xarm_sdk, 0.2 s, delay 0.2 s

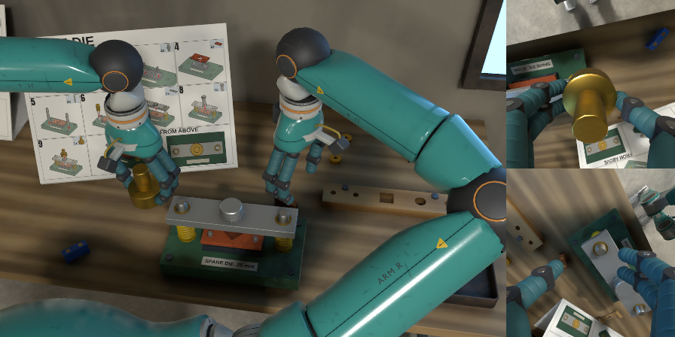R 393 -309 199, 0 1 -100, -77 64 0, 59, tips 0 -39 146, 12 38 146, -12 37 146. L 399 -61 187, 0 0 -100, 41 91 0, 47, tips 0 32 146, 12 -32 147, -12 -31 147. Base. Camera -231 -252 844, 71 1 -70, -1 -100 -3
right.set_servo_cartesian([392.8, -309.1, 199.4, 179.9, 0.4, -130.1])
right.set_gripper_position(400)
right.move_thumb(0.0, -38.9, 145.5)
right.move_index(11.5, 37.6, 146.4)
right.move_middle(-11.5, 37.4, 146.3)
left.set_servo_cartesian([398.8, -61.1, 186.8, 179.9, 0.2, 155.7])
left.set_gripper_position(316)
left.move_thumb(0.0, 32.3, 145.7)
left.move_index(11.5, -32.3, 146.7)
left.move_middle(-11.5, -30.9, 146.5)
base.move(0.0, 0.0, 0.0)

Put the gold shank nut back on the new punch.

right.set_servo_cartesian([384.9, -393.7, 214.8, 180.3, 0.0, -147.8])
right.set_gripper_position(406)
right.move_thumb(0.0, -39.5, 145.5)
right.move_index(11.5, 37.5, 146.4)
right.move_middle(-11.5, 37.8, 146.4)
left.set_servo_cartesian([401.7, -158.5, 185.1, 180.0, 0.6, 155.7])
left.set_gripper_position(218)
left.move_thumb(0.0, 8.3, 138.9)
left.move_index(11.5, -12.3, 141.7)
left.move_middle(-11.5, -13.3, 142.3)
